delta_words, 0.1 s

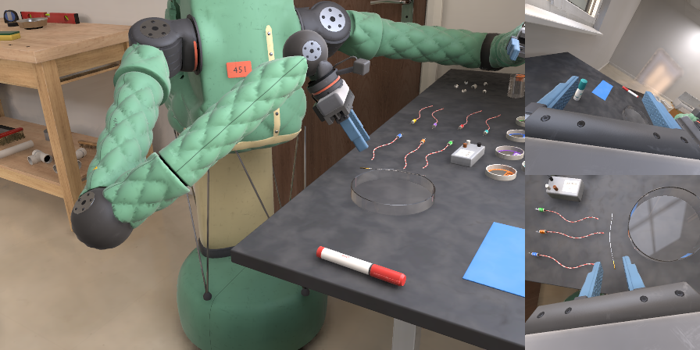R 183 383 975, 53 84 -13, -25 0 -97, 35. L 510 233 936, -37 7 -92, -90 -27 34, 110. Camera 1246, -2 42 91, 100 5 0

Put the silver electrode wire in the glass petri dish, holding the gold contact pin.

R right 2 down 3 tipaway 0 L right 0 tipaway 0
